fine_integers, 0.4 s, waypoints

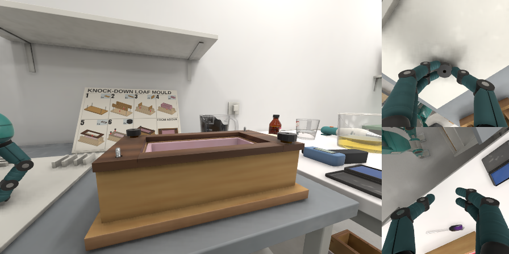R 269 -366 189, 1 0 -100, 98 -21 1, 40, tips 0 -29 145, 12 28 146, -12 28 147. L 337 363 28, 0 0 -100, 92 -40 0, 20, tips 0 19 145, 12 -17 146, -12 -19 146. Base. Head 7 9. Camera 196 11 173, 98 11 -15, 12 -99 0
26868,-36627,18923,24399,19641,92,4009,0,-2941,14549,1152,2751,14640,-1151,2805,14700,33699,36339,2833,-26266,-17200,-29,2017,0,1921,14460,1151,-1728,14648,-1152,-1885,14635,0,0,0,1162,1501

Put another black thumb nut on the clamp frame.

26886,-36611,18912,24399,19641,92,4021,0,-2955,14547,1151,2740,14633,-1152,2780,14694,33814,36153,6098,-26266,-17199,-28,536,0,1334,14272,1152,-1227,14447,-1152,-1383,14435,-14,2,1,1137,1501
